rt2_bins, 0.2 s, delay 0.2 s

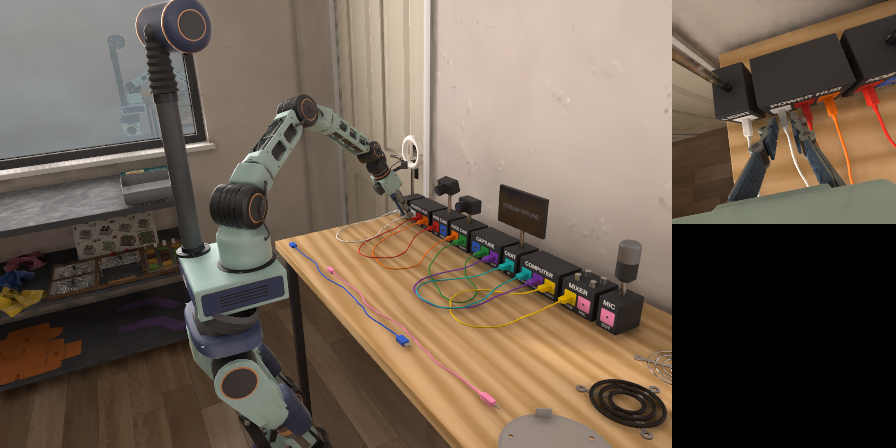R 701 310 54, 51 0 -86, -1 -100 0, 23. Base. Camera -215 -1141 685, 37 85 -36, 90 -42 -6

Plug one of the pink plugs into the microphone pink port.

0 104 129 144 128 134 117 213 128 128 128
